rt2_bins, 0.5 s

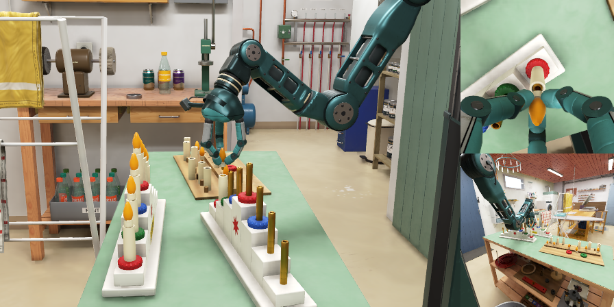R 498 193 160, 0 0 -100, -67 -74 0, 9, tips 0 -13 151, 12 7 151, -11 6 151. Base. Camera 343 1350 479, 11 -96 -25, -99 -12 1

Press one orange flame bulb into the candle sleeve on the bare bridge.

0 126 128 111 132 127 128 255 128 128 128 129 127 128 128 127 128 128 128 128
